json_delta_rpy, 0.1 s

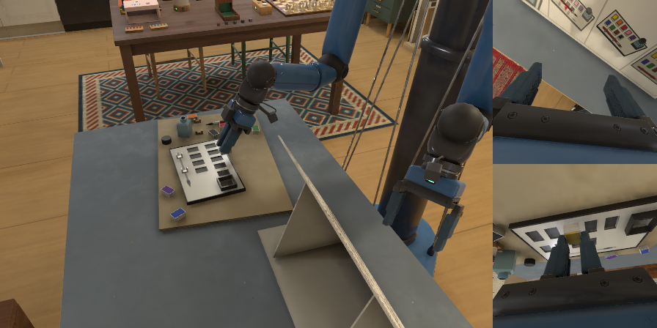R 572 -167 881, 48 -10 -87, 22 98 0, 20. L 435 353 929, 47 18 -87, 17 -98 -11, 94. Base. Camera 981 619 1505, -41 -67 -62, -85 53 -1

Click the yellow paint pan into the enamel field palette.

{"right": {"position": {"x": 2.9, "y": -23.0, "z": 0.5}, "grip": 0.00}}
